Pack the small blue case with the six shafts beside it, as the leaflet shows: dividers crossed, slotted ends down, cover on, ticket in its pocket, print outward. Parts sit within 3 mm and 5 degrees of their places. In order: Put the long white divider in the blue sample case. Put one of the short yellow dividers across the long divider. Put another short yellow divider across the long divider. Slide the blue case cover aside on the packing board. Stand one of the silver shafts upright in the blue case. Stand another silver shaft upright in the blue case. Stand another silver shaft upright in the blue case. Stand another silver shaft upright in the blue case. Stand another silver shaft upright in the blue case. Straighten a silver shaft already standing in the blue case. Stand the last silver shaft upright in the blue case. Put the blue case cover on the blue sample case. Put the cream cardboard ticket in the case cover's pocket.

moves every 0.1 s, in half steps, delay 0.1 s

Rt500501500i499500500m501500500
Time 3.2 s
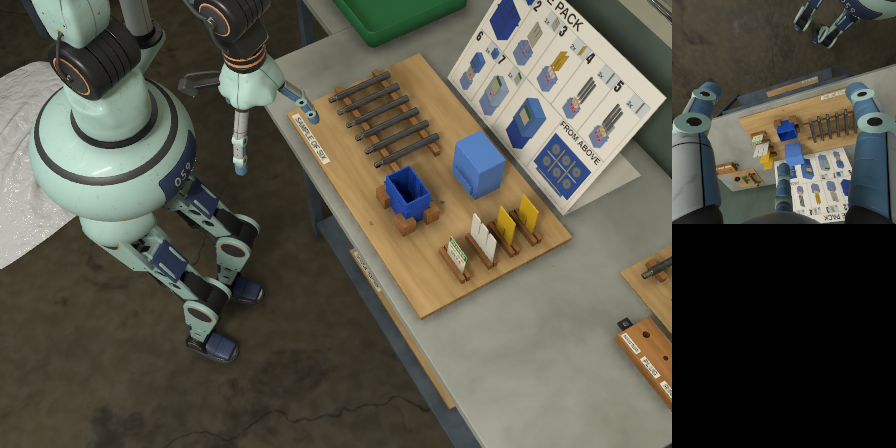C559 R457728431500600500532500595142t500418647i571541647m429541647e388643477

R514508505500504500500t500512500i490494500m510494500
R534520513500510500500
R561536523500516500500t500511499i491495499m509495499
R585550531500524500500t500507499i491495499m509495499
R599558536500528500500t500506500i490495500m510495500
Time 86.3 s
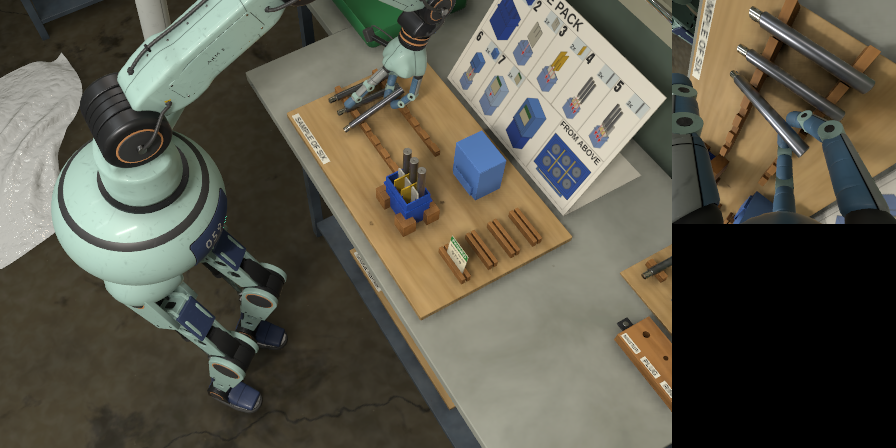C559 R509803507470594484582534546070t500396635i511506648m489507648e473691479

R498470500497500505500t500531509
R496462499t500523503
R493458496500500498500t500522500
R488458493503500493500t500521500
R483460490506500490500t500518500
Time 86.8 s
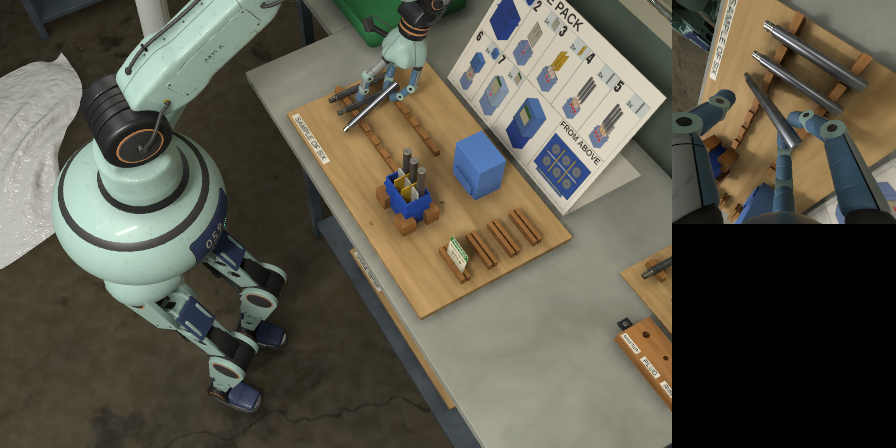C559 R508796506469594483582535545045t500436647i512507647m488507647e470686478

R478462487505500488500t500513500
R476464485507500488500t500512500
R472468486507500488500t500512500
R472470484507500488500t500512500
R472474484507500488500t500512500
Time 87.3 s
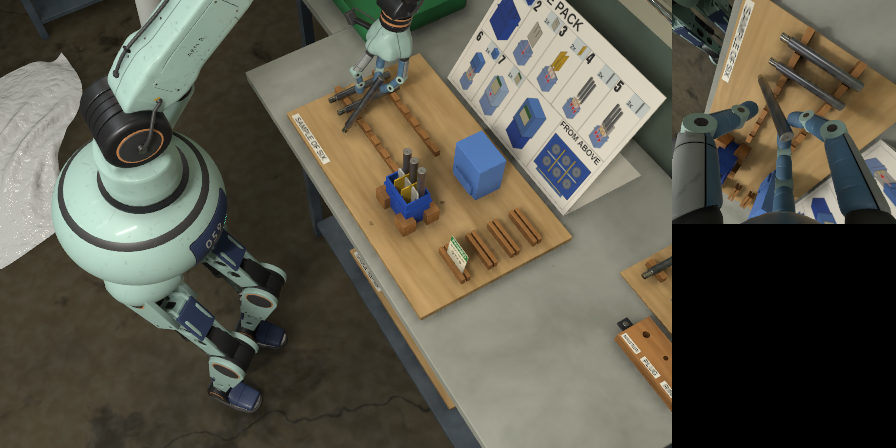C559 R503786503480597489585523547028t500461647i512507647m488507647e461671471

R472480484505500488500t500512500
R472484486506500490500t500512500
R474488486506500490500t500512500m501499500
R476490485504500493500t500512500
R479492489503500493500t500500499i496497498m504497498
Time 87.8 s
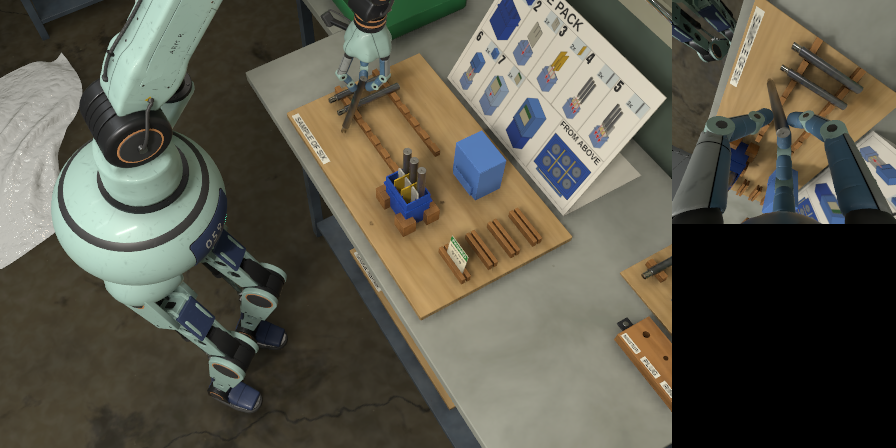C559 R495781499491599495587511548016t500479647i511507647m489507647e450661464

R488496493t500503496i488493493m512493493
Rt500509493i481488488m519488487
Rt500513493i481490487m519489487
Rt500514493i483491489m517491489
R500494500i484491489m516491489
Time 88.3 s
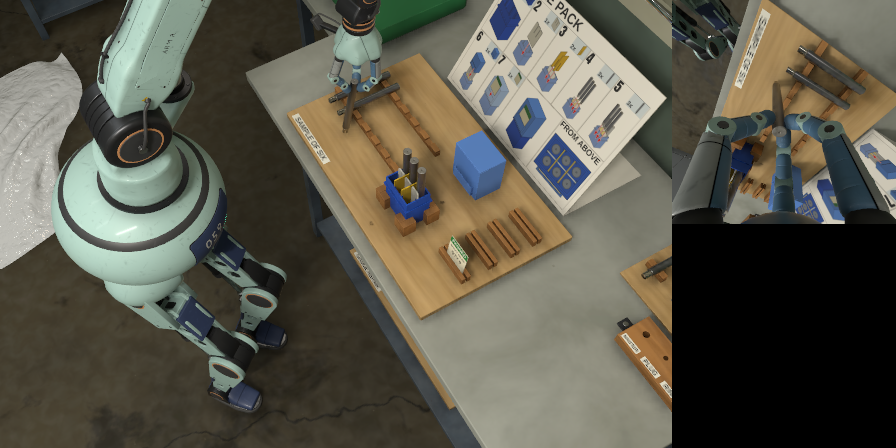C559 R492780497494600496587507548009t500480645i508504645m492504645e447658462

R501474498502502500500
R504452489502508500500
R511436452500530500500
R523430413498554499500
R528434391498566499500
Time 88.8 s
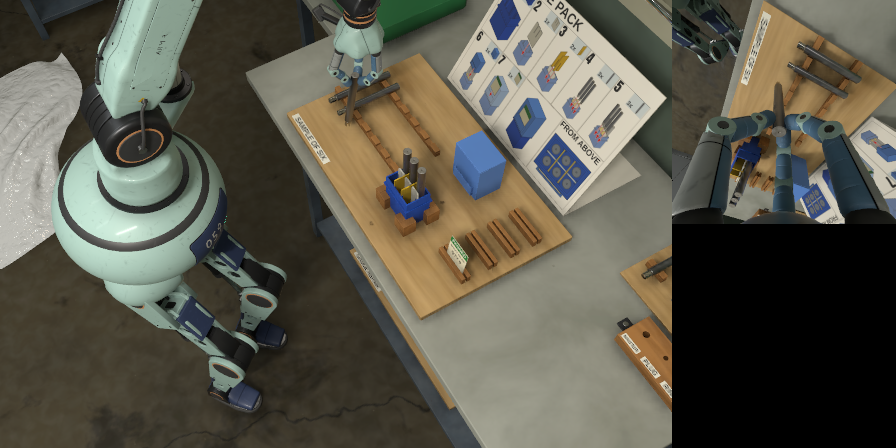C559 R494771493494600498592507539009t500480645i508504645m492504645e442654457

R526438385498572499500i485490490m515490490
R526442383498574499500
R526444383498574499500
R526454393496572499500
R529466405495572497500
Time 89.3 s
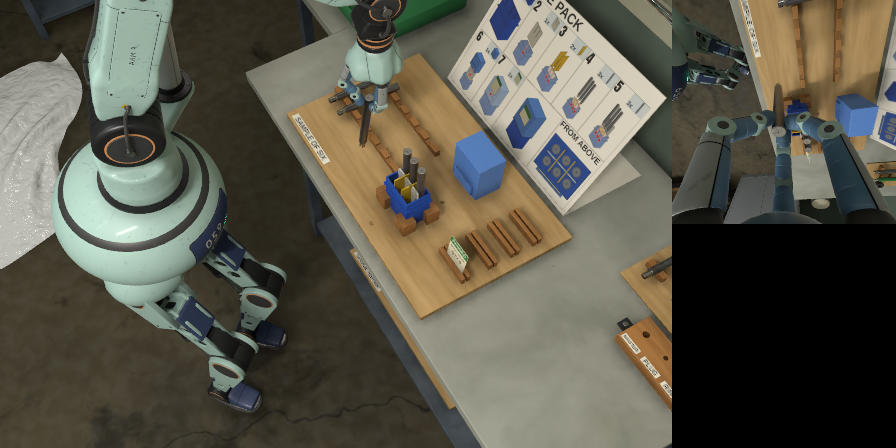C559 R501755462495600501596505474009t500480645i508504645m492504645e432648443

R530482419495570497500
R530496433498568499500
R529504440498568499500
R525506449495560497500i486489490m514489490
R518504463497544497500
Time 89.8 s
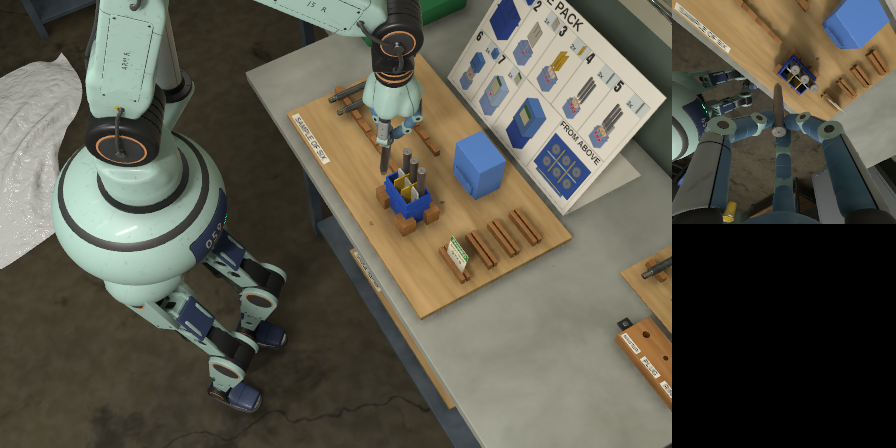C559 R508751441497600502560503420009t500480645i508504645m492504645e433649438

R511502477498528499500
R505500488498514500500
R503500497
R500500500500500498500
hold
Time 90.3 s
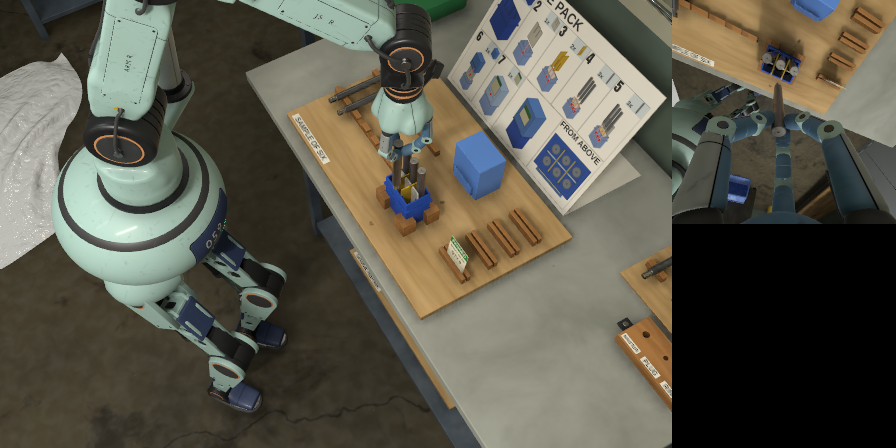C559 R511752435499600500539501408009t500480646i508503645m491504645e436650437

R500498500500500500500
hold
hold
hold
R512498505496496499500
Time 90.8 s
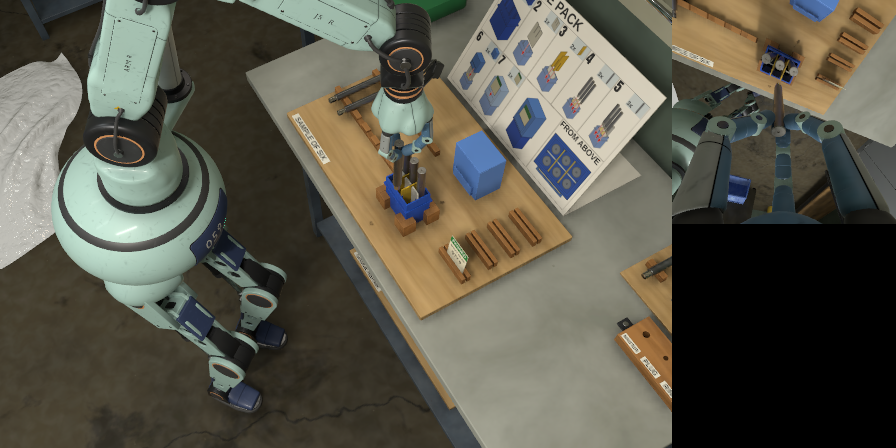C559 R511752435499600500539500408009t500480646i508503645m491504645e435650437

R525500511491492496500t500515492i487489490m513489490
R529510512489492496500
R523520509491494498500
R511532504
R502540501498498499500
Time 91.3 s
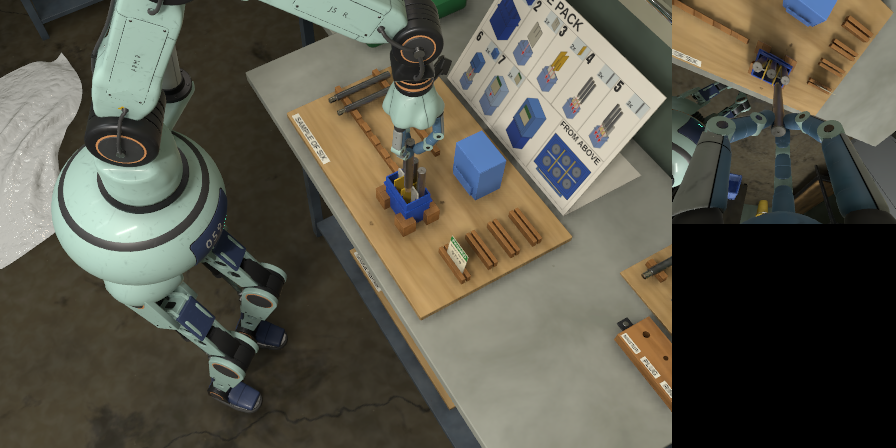C559 R517754437501600493544493410009t500480645i508503645m491503645e440652438

R500540502
R501538506
R499554504
R498570500
R500566498i488489491m513489491
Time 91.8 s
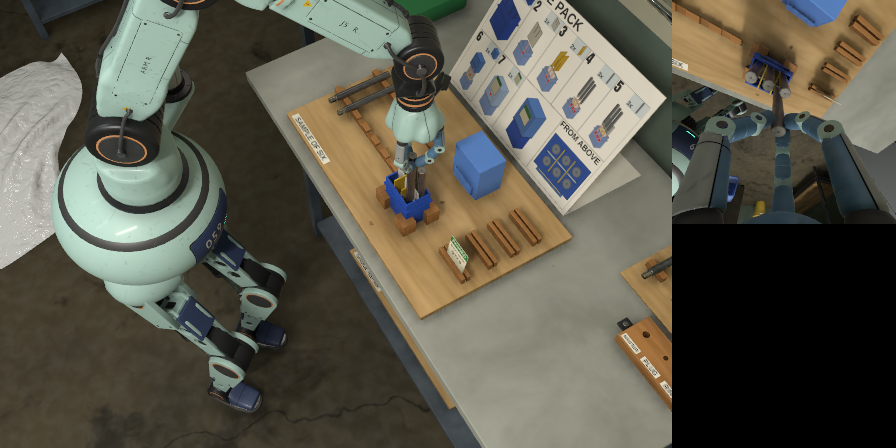C559 R517766438502600492544492411009t500480645i508503645m491503645e446655439

R500544498
R498522500
R498506500
hold
hold
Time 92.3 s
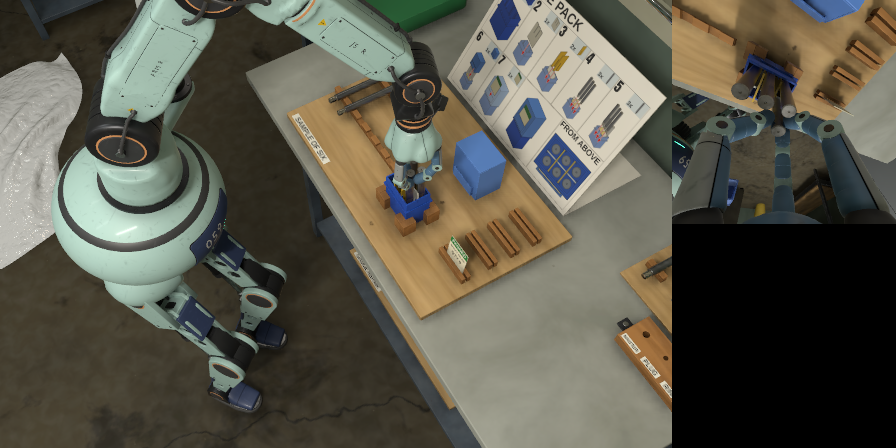C559 R517777437502600492544492411010t500479645i508502645m491503645e451658439

hold
R498504499500502500500i488489491m512488491
R498510499502504500500
R498508499502504500500
hold
hold
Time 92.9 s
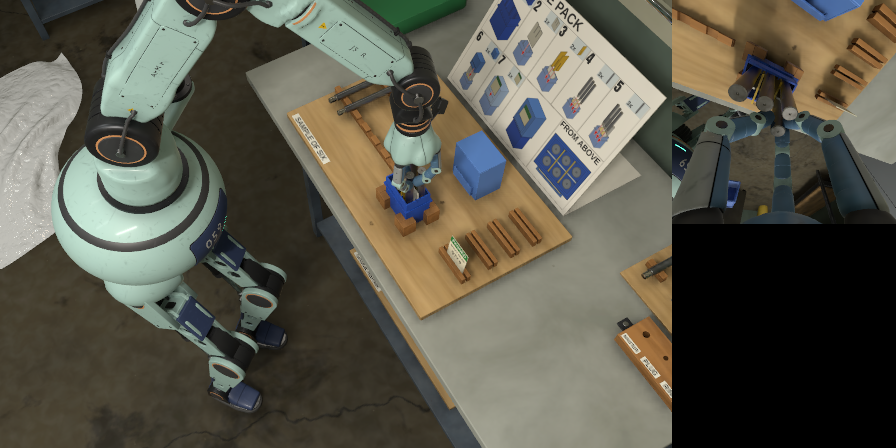C559 R517779437502600493542493410010t500479645i508502645m491502645e452659439

hold
Rt500491500i504503500m496502500
Rt500485503
Rt500485503i504503500m496503500
R500500500t500485503i504503500m496503500
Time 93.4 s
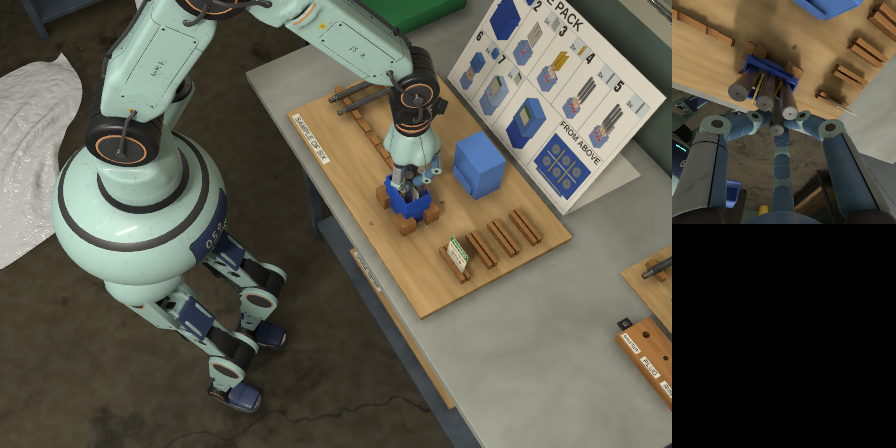C559 R517779437502600493542493410016t500472646i510503644m490503645e452658439

R500502500t500485501i505504500m496504499
Rt500485501i505504502m495505501
Rt500485500m495505502
Rt500485499i502502502
Rt500485498
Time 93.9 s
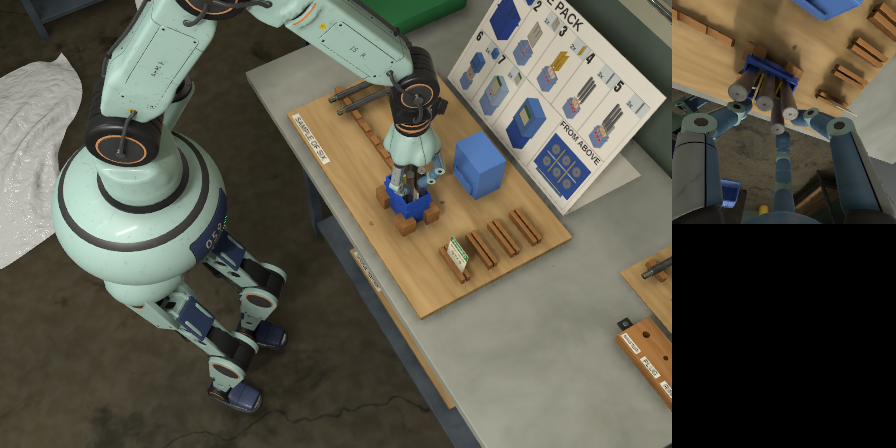C559 R517779437502600493542493410043t500449649i516508646m483509645e452658439

Rt500485497i500501500
Rt500485497
Rt500488497
R500496500t500492498
R500480500t500494499
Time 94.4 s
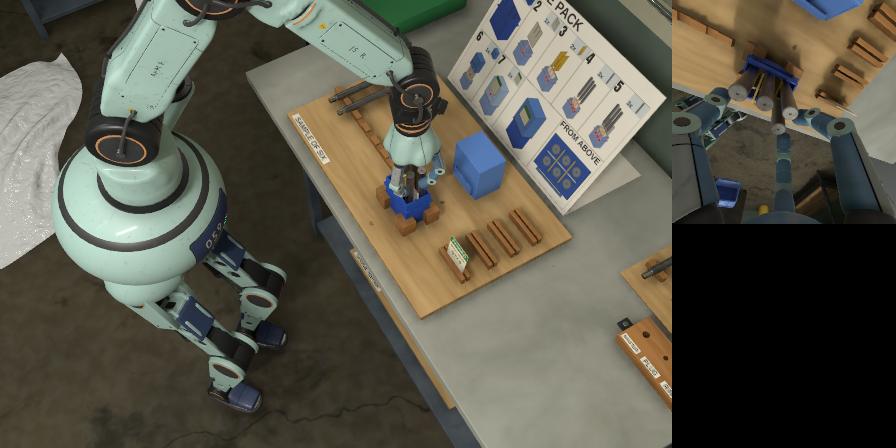C559 R517779437502600493542493410060t500426646i517509647m482510646e452658439

R499464506500496500500
R496466534500478502500t500496500
R491476568503456503500t500496499
R487490593505442505500t500495499
R484502605506434507500t500495499
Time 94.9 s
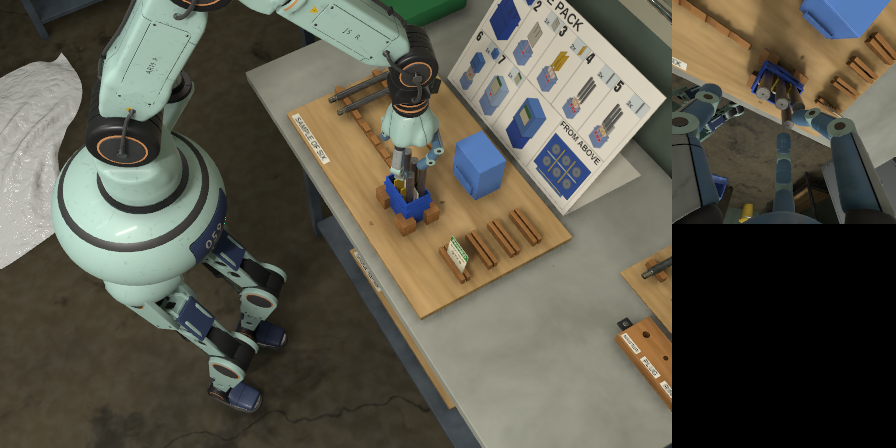C559 R516772444502600494557494418065t500419644i517510646m482510646e448656441

R482510609506430507500t500496499
R484516608506430507500t500495499
R482526609506432507500t500495498
R482536607508436506500t500495498
R479550604508438506500t500495498
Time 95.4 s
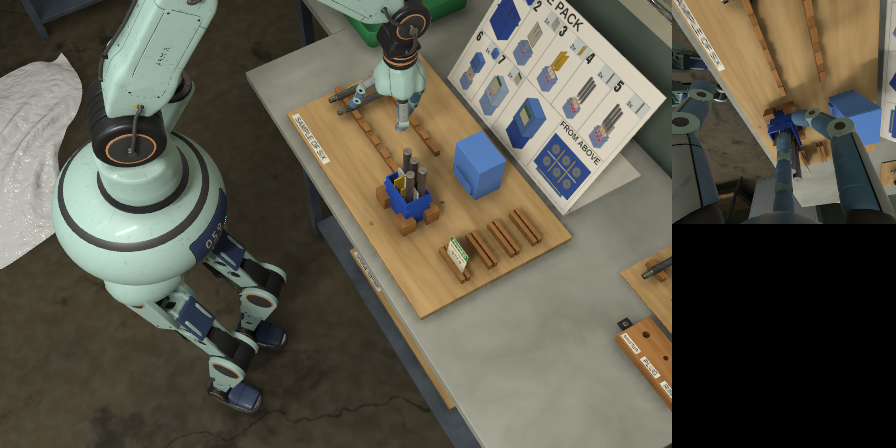C559 R511775474498600498595501469070t500411642i517509646m482510646e450658451

R478562600505442505500t500496498
R479566593505446505500t500496498
R478568589505448505500t500496498
R481566585505452505500
R481562578505456505500t500497499
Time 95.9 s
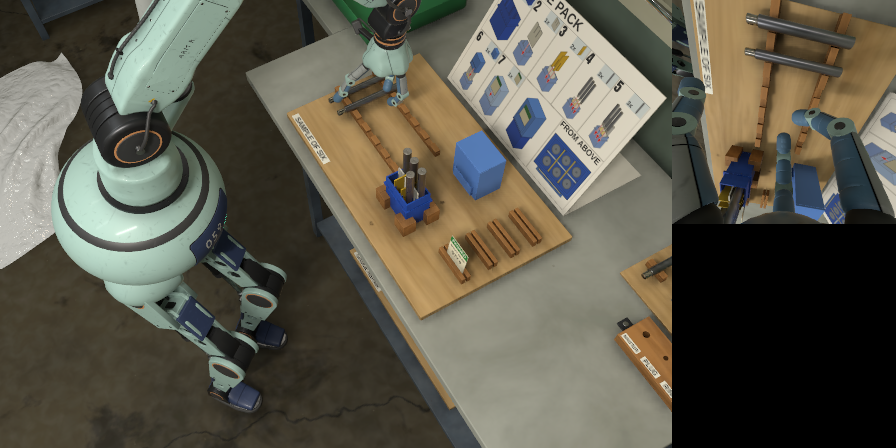C559 R506791501493600499597507523075t500404639i517509646m482510646e459668467

R485548559505466503500t500497498
R492528535504480501500t500496497
R496512517t500495497
R499504504502498500500t500497499
R500500500t500498499
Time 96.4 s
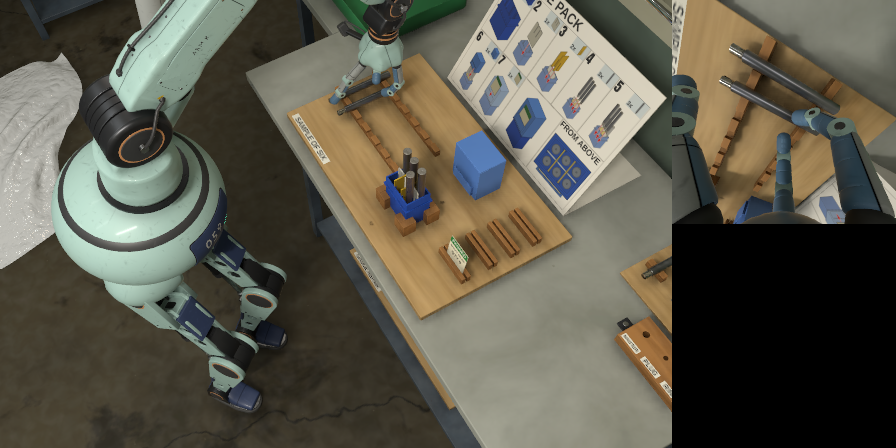C559 R502802514490600500587509548079t500398636i517509646m482510646e463677477

R500500500500500500500
hold
Rt500499499
hold
Rt500499499
R500504500
R500520500
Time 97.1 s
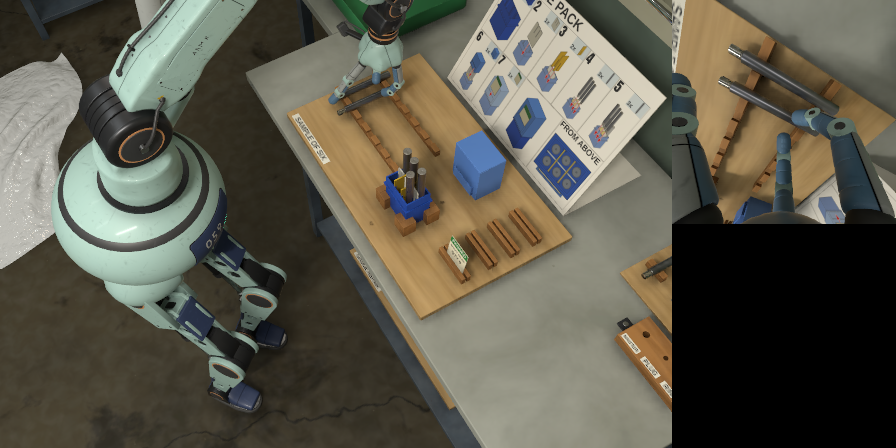C559 R502802515490600500587508548081t500395634i517509646m482510646e463677477

R502538500
R502542500
R500534500
R500518500
hold
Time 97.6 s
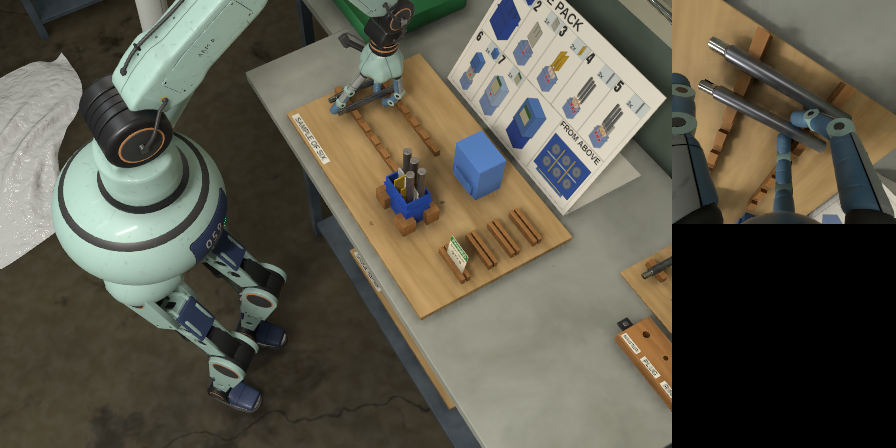C559 R503810514490600501587508548079t500395634i514509646m482510646e466682479

Ri504502502
Ri506502503
Ri503501502m506497501
Ri495496500
Ri495495500
Rm506497500
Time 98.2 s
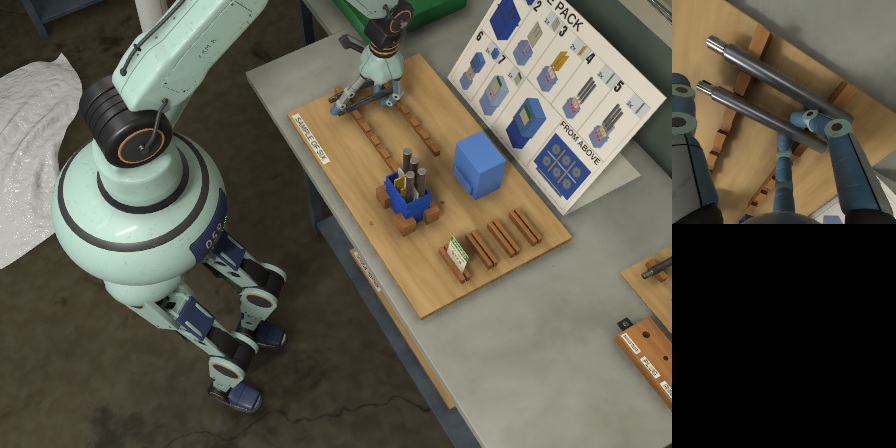C559 R503810514490600501587508548075t500395634i514508647m486508647e467682478

Ri495496500m506497500
Ri494497500m506497500
Ri493498499m506497500
Ri489498496m508497498
Ri487499494m510496496
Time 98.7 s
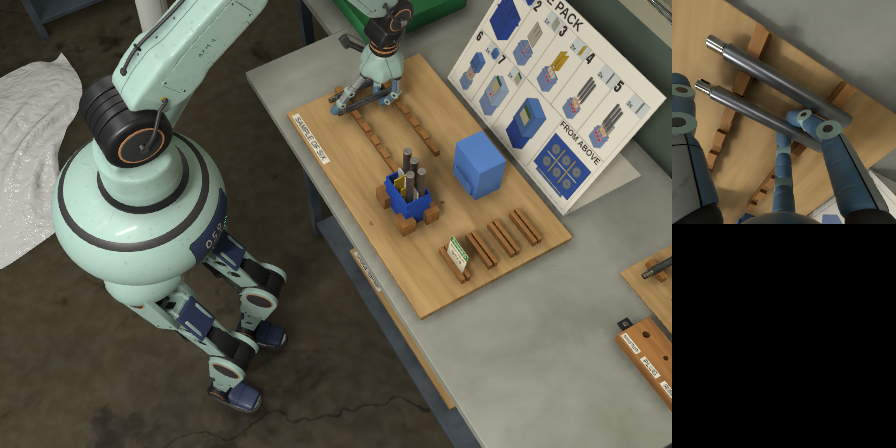C559 R503810514491600500587508548071t500395634i512505649m489506649e466682479

Ri488501495m509497496
Ri489502495
Ri497501497m505499498
Ri501500499
R500498502497500503500t500499500i502499500
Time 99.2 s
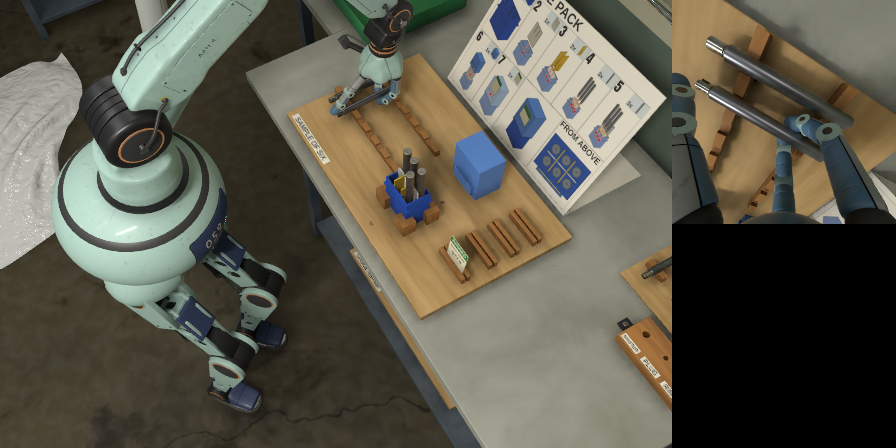C559 R503811514490600500587508548065t500395634i506506646m493504647e467682479

R505490505489498513500i502499501
R512480507481498523500
R514470507477500526500t500501501
R512464505481500525500
R505474503489500515500i497500499
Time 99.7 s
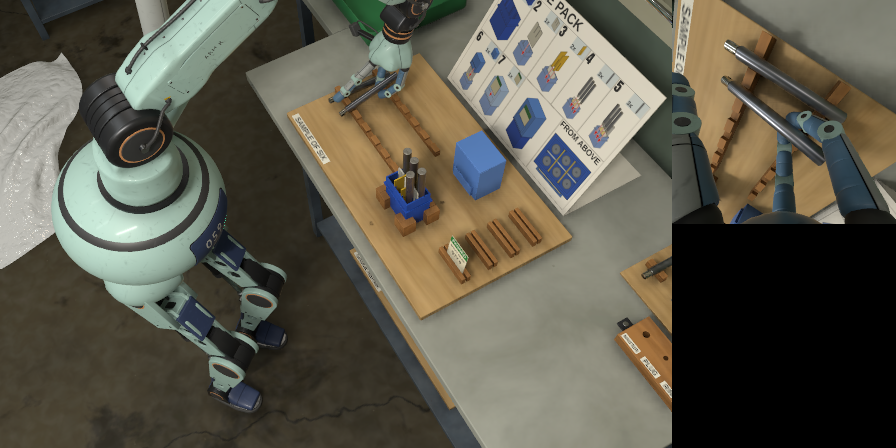C559 R504806515475596487584529546066t500395634i510505647m495503646e469688482

Rt500501501i496499498
R500498500
R500500500i498499499
Rt500501500i499499499m499501499
Rm496502500
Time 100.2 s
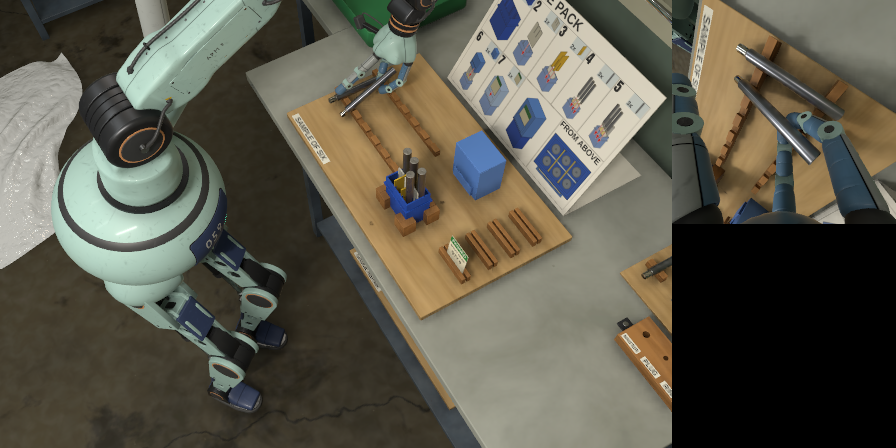C559 R505803515470594484583534545064t500396635i510506647m496503646e470691484

Rt500499499m495502500
Ri498499499m494502501
Ri497499499m494501500
Ri496498499m495501500
Ri496498498
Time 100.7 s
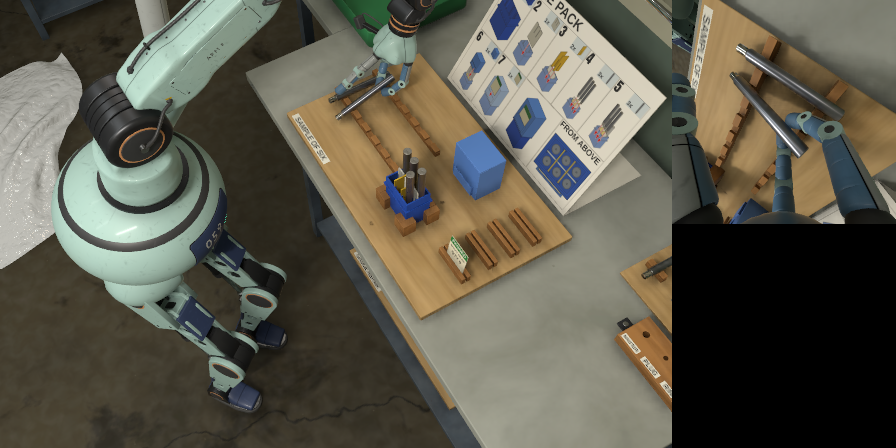C559 R505803515470594484583534545070t500395634i509505647m487506647e470691484

Rt500499500m501500499
Ri498498498m506499499
Ri500498499m507500500
hold
hold
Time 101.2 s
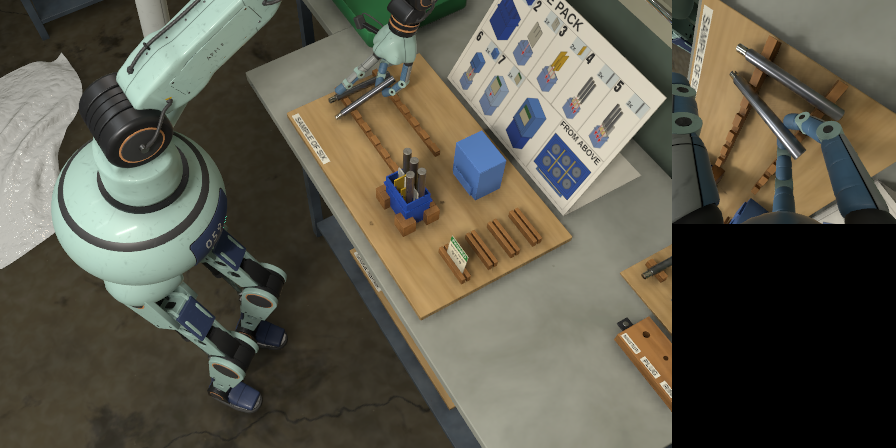C559 R505803515470594484583534545070t500395634i508503646m488508648e470691484

hold
R500484500499500502500t500519510i500502500m502497498
R498468499497500505500t500535513
R496458499
R493458496500500498500t500525504
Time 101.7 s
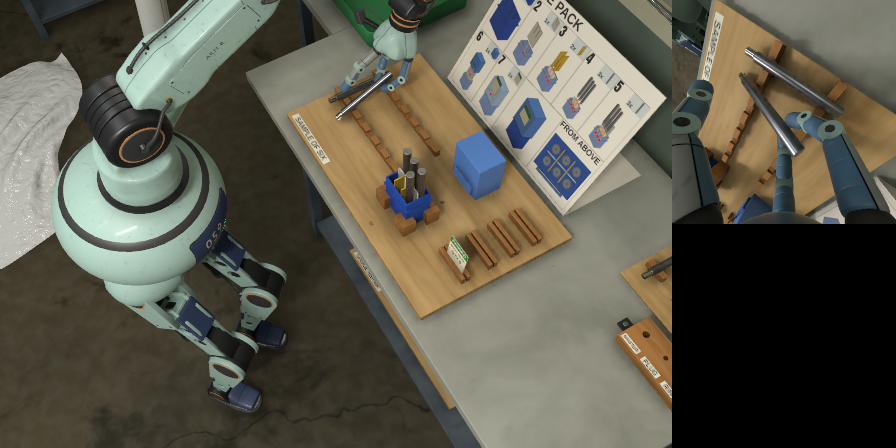C559 R504799515469593482582536545054t500419645i510505647m489506647e470690483

R488458493503500493500t500523501
R484460492506500490500t500521500i499500500
R479460489507500488500t500517500
R474462486507500488500t500512500
R472466484505500488500t500512500
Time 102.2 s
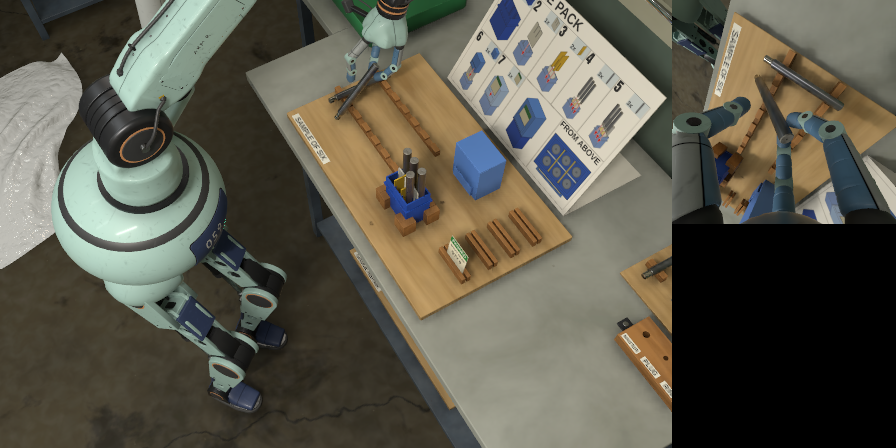C559 R500788513476596487585527546033t500451647i510506647m490506647e463678478

R472472484505500488500t500512500
R472476484506500490500t500513500
R472480484506500490500t500513500
R474484484506500490500t500513500
R474486486504500493500t500513500
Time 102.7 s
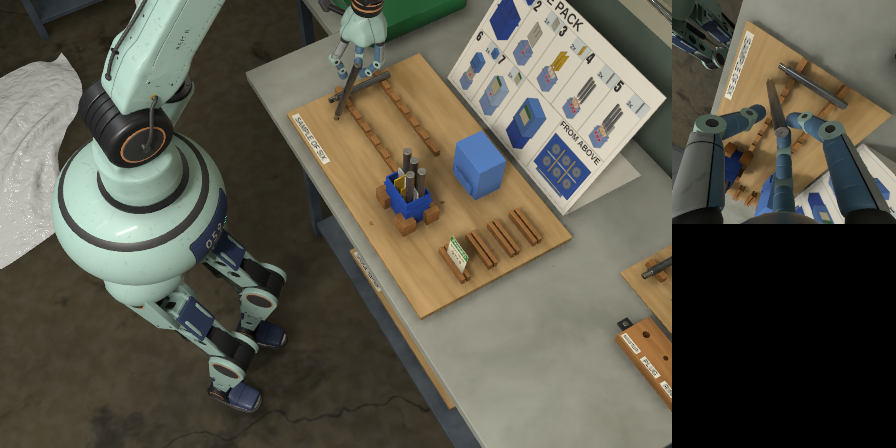C559 R493782509487599492587515547020t500470647i510506647m490506647e453665471

R476490487504500493500t500513500
R479492489503500493500t500508499
R486496493t500504497i491494495m508495496
Rt500508494i484489489m516490490
Rt500514492i478486485m521487486
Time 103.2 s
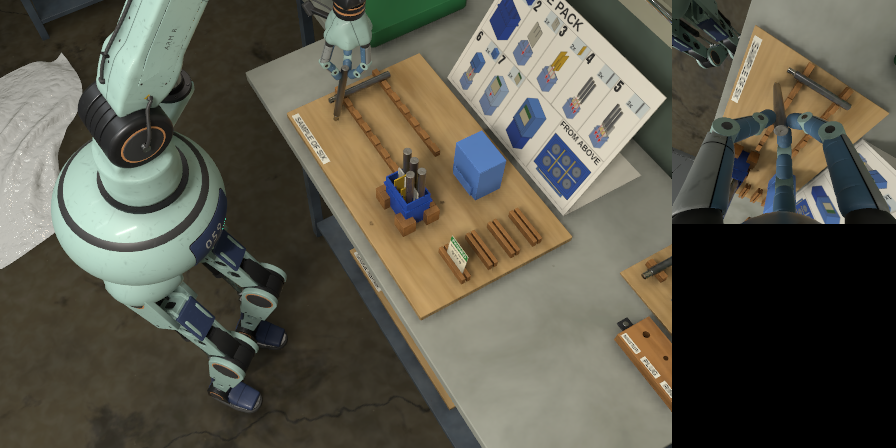C559 R487780506492600495587509548011t500480647i508506647m491505646e446659467

Rt500515492i480488486
R500494500i481489487m518490488
R501474498502498500500t500516492i482490488
R503454493502492500500
R509442475502468500500i483489488m517490488
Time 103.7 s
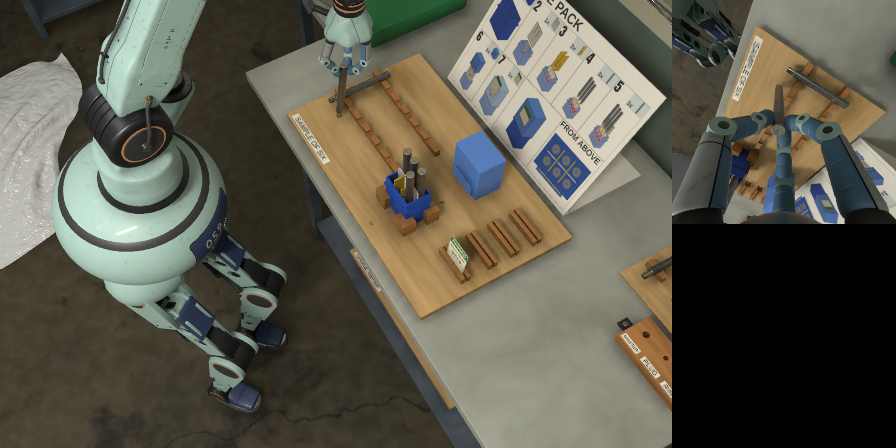C559 R488776506492600496587509549008t500480646i506504646m493504645e445658466

R517440457502444501500
R520444444502432501500
R519452440502428501500
R519456440502426501500
R519454440502426500500i484488488m516488488
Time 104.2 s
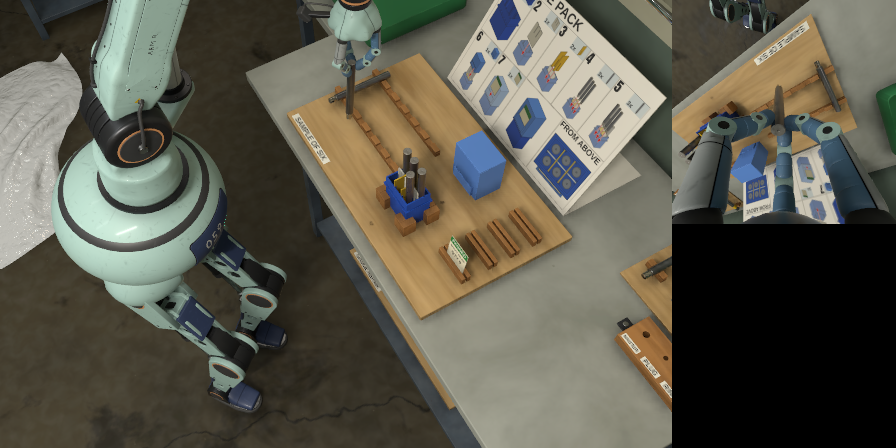C559 R492762493494600495548507588008t500480646i506504646m493504645e438652456

R518454438502426500500
R518458436502426501500
R520464438502426501500
R519472442504430499500
R518482444504430499500
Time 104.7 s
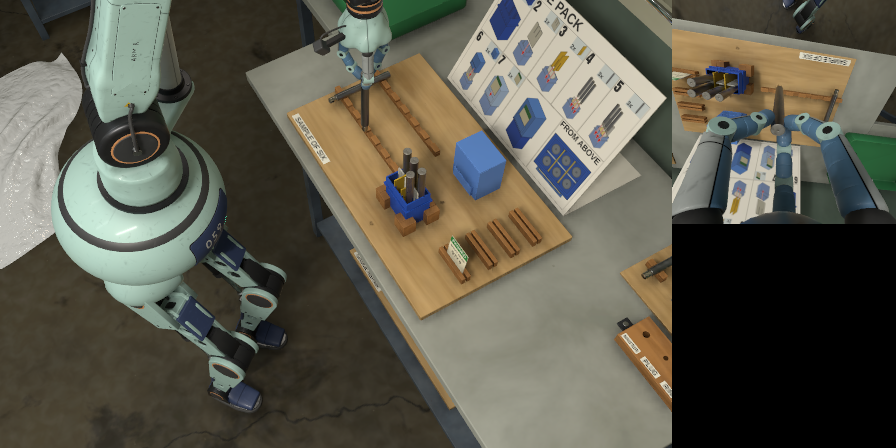C559 R497751476497600496481503598008t500479646i506504645m493504645e431648447

R517494449502432500500
R519502450502432500500
R520504452502432500500
R518504455502436500500
R517504457502442500500i485487488m515487488
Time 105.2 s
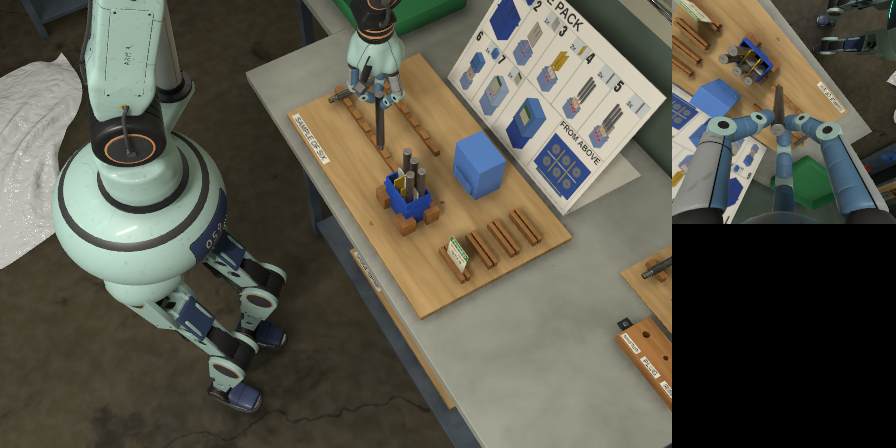C559 R502751462499600499426500567008t500479646i506504645m493504645e429647443

R513502466501454498500
R510500479500470498500
R504500491500486500500
R501500498
hold
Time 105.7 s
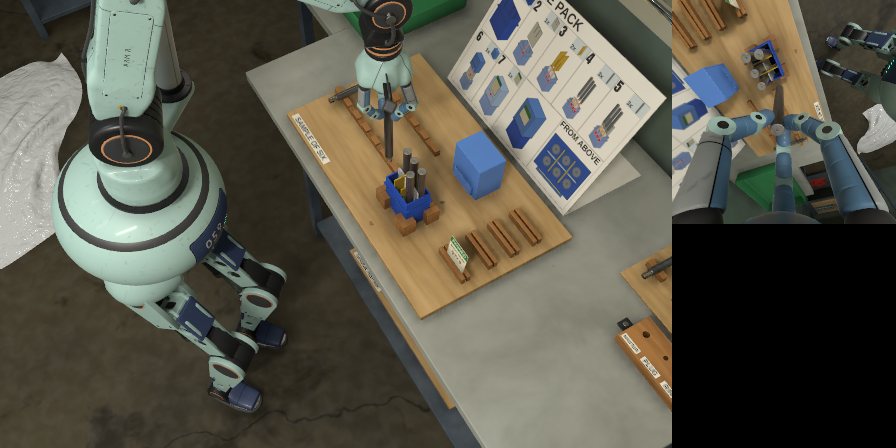C559 R505752456499600500409499542008t500479646i506503645m493503645e431648441

hold
hold
R507498486500496500500
R514498472500492500500
R523498458502488501500
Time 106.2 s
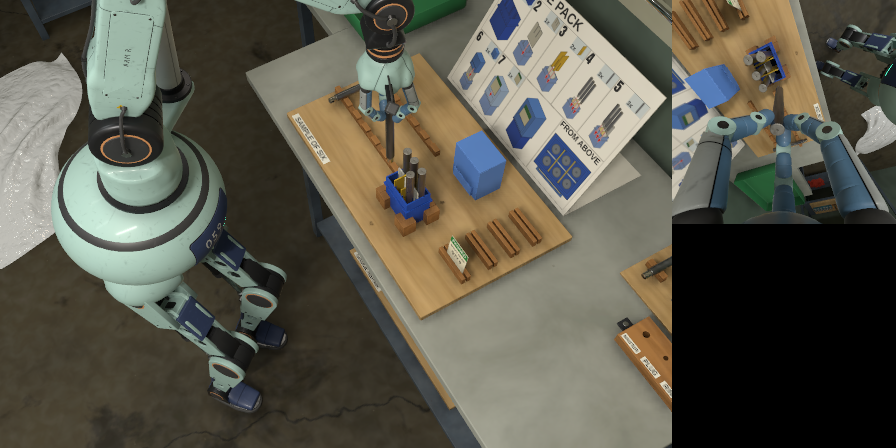C559 R506751454499600500409499540008t500479646i506503645m493503645e431648441

R525500451502486501500
R523506458502488500500i486487489m514487489
R514514472500492500500
R507520486
R501522496
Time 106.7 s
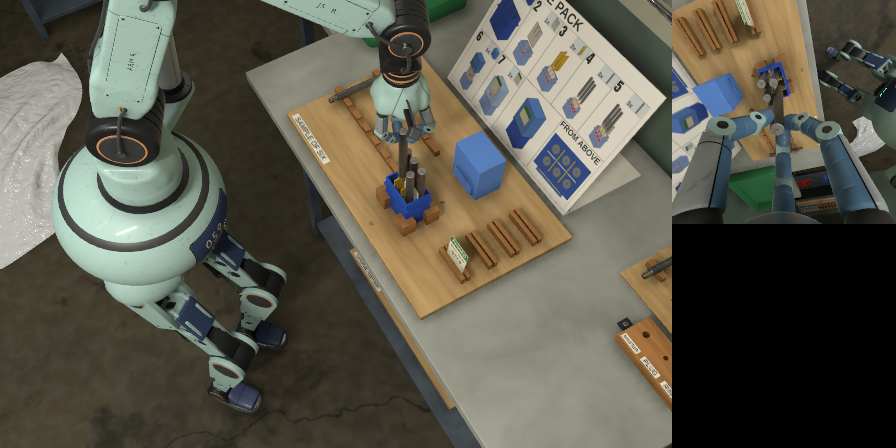C559 R511754444498600502405498531008t500478646i506503645m493503645e436650439

R498524499
R498526500
R502530501
R505536503
R499554502500500498500
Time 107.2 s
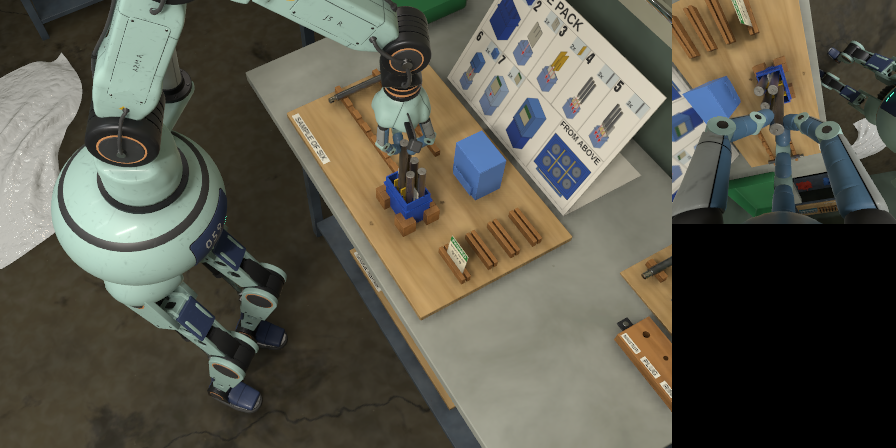C559 R511761444498600501405498531008t500478646i506503645m493502645e440652439

R494572501499500496500
R494564501499500496500
R494544501499500496500i487488490
R496522501
hold
